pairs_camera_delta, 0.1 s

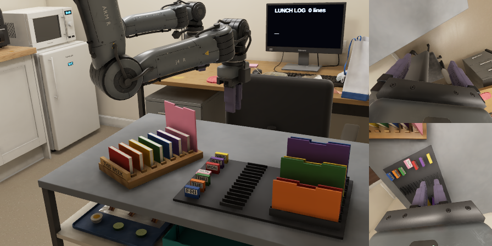R 138 -47 1136, 4 93 36, 62 -31 72, 20. L 45 -229 1587, 4 93 36, -42 -31 85, 94. Base. Camera 1410, -4 -93 -36

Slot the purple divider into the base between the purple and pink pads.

R: position x=+41 y=+10 z=-32 rotation rx=-0.4 ry=-2.8 rz=-1.1 | L: position x=+0 y=+0 z=+0
